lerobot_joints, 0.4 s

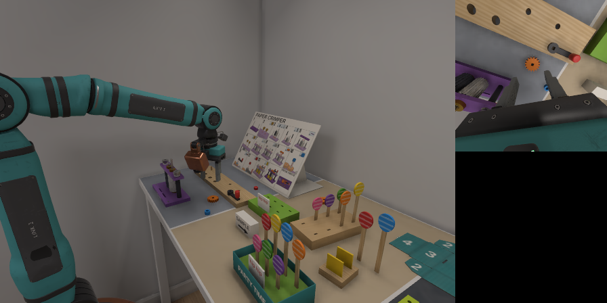R joints 9 -7 114 0 73 156, 568 -78 898, 0 0 -100, 27 -96 0, 53. Base. Camera -48 -721 1281, 71 63 -31, 66 -75 -4
{"j1.pos": 8.8, "j2.pos": -7.0, "j3.pos": 113.5, "j4.pos": 0.1, "j5.pos": 73.2, "j6.pos": 155.7, "grip.pos": 48, "forward.pos": 0.0, "left.pos": 0.0, "turn_left.pos": 0.0}

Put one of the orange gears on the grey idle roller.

{"j1.pos": 9.2, "j2.pos": -5.5, "j3.pos": 117.4, "j4.pos": 0.0, "j5.pos": 67.8, "j6.pos": 156.9, "grip.pos": 48, "forward.pos": 0.0, "left.pos": 0.0, "turn_left.pos": 0.0}
